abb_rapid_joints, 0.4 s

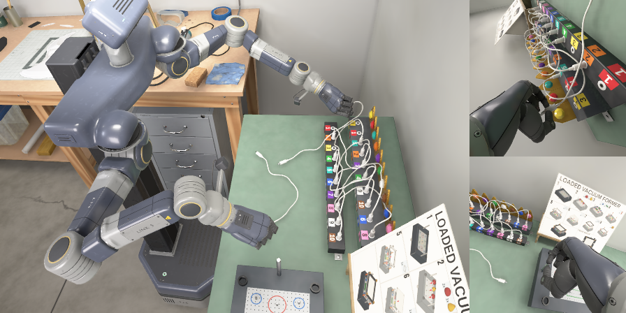R joints 91 87 -69 110 88 -72 34, 442 -351 259, 5 26 -97, 98 -17 0, 0, tips 18 36 106, 18 57 108, 6 44 75, -10 40 66, -22 39 60. L joints 49 83 -109 70 -1 6 17, 715 250 132, 87 18 -46, -21 98 -3, 0, tips 18 -34 106, 19 -55 109, 7 -45 63, -10 -43 56, -22 -42 51. Torso joints 553. Base. Camera 536 -780 1032, -19 64 -74, 98 16 -11
T_ROB_R: MoveAbsJ [90.9,86.9,-68.9,109.6,87.6,-71.7,33.9], vmax, fine, tool0;
T_ROB_R: g_MoveTo 0.0;
T_ROB_R: Set_thumb [17.8,36.3,106.0];
T_ROB_R: Set_index [18.4,57.1,107.9];
T_ROB_R: Set_middle [6.4,43.6,74.5];
T_ROB_R: Set_ring [-9.9,40.0,65.7];
T_ROB_R: Set_little [-21.5,39.2,59.9];
T_ROB_L: MoveAbsJ [49.1,82.9,-109.1,69.5,-1.2,6.3,16.9], vmax, fine, tool0;
T_ROB_L: g_MoveTo 0.5;
T_ROB_L: Set_thumb [18.0,-34.3,106.3];
T_ROB_L: Set_index [18.6,-54.8,108.5];
T_ROB_L: Set_middle [6.7,-44.8,62.7];
T_ROB_L: Set_ring [-10.0,-43.2,55.9];
T_ROB_L: Set_little [-21.7,-41.6,50.8];
Set_torso [552.5];
Set_base [0.0,0.0,0.0];

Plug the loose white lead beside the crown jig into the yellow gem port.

T_ROB_R: MoveAbsJ [91.0,86.9,-68.9,109.7,87.7,-71.7,33.9], vmax, fine, tool0;
T_ROB_R: Set_index [17.9,57.0,107.9];
T_ROB_R: Set_middle [6.8,43.2,74.1];
T_ROB_R: Set_ring [-10.0,40.0,65.1];
T_ROB_R: Set_little [-21.3,39.2,60.1];
T_ROB_L: MoveAbsJ [43.0,74.0,-102.6,55.2,-4.3,12.0,11.0], vmax, fine, tool0;
T_ROB_L: g_MoveTo 0.0;
T_ROB_L: Set_thumb [19.5,-46.3,100.3];
T_ROB_L: Set_index [21.0,-43.6,101.5];
T_ROB_L: Set_middle [6.7,-44.6,63.3];
T_ROB_L: Set_ring [-10.3,-42.8,55.9];
T_ROB_L: Set_little [-21.0,-40.8,51.6];
